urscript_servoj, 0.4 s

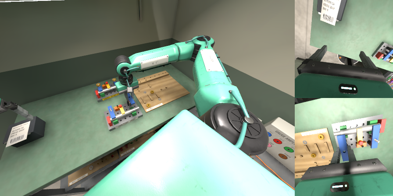R joints 98 53 -99 122 -88 85 79, 484 -222 995, 0 0 -100, 18 98 0, 23. L joints 98 48 -86 105 -82 98 -123, 567 238 1093, 0 0 -100, 0 -100 0, 110. Torso joints 645. Base. Head -40 48. Camera 116 -50 1434, 51 -43 -75, -64 -77 0
servoj([1.7073, 0.9220, -1.7324, 2.1248, -1.5331, 1.4840, 1.3804]) # right
rq_move(201) # right
servoj([1.7164, 0.8427, -1.5032, 1.8307, -1.4325, 1.7146, -2.1401]) # left
rq_move(0) # left
set_torso([0.645])
set_base([0.000, 0.000, 0.0000])
set_head([-0.6949, 0.8428])

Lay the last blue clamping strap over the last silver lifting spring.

servoj([1.6924, 0.9083, -1.7356, 2.1270, -1.5496, 1.4673, 1.4097]) # right
rq_move(255) # right
servoj([1.7164, 0.8435, -1.5029, 1.8318, -1.4324, 1.7143, -2.1398]) # left
set_base([0.000, 0.000, 0.0003])
